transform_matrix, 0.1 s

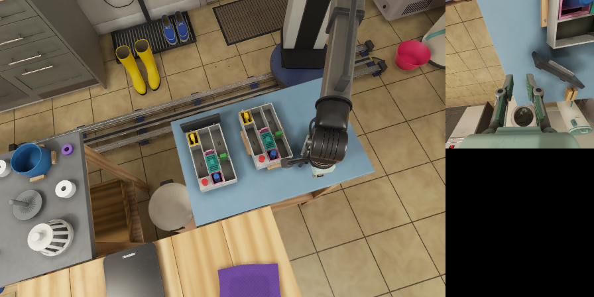R 951 -144 81, -3 13 -99, -98 -20 0, 25. Base. Camera 1183 -360 882, -34 -9 -94, -7 100 -7
matrix: 0.202 -0.979 -0.027 0.951 -0.970 -0.203 0.130 -0.144 -0.133 0.000 -0.991 0.081; gripper: 0.025
base: 0.000 0.000 0.000

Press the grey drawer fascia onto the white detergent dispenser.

matrix: 0.406 -0.912 -0.063 0.942 -0.899 -0.411 0.151 -0.146 -0.164 -0.005 -0.987 0.087
